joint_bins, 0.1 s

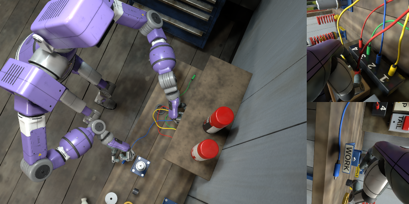R joints 50 55 -80 119 -34 -81 38, 422 -275 54, 43 -74 -52, 86 51 0, 21, tips 16 22 106, 17 72 108, 7 44 75, -10 40 66. L joints 69 32 -62 96 33 -40 -59, 605 41 130, 85 9 -52, 6 96 26, 2, tips 17 -34 106, 18 -57 108, 6 -45 63, -10 -44 55. Torso joints 428. Base. Camera 538 -286 1320, -9 26 -96, 90 43 3

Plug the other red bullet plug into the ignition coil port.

128 128 128 128 128 128 128 55 128 128 128 128 128 128 128 128 128 128 128 128 128 127 128 127 129 128 128 0 128 128 128 128 128 128 128 128 128 128 128 128 128 128 128 128
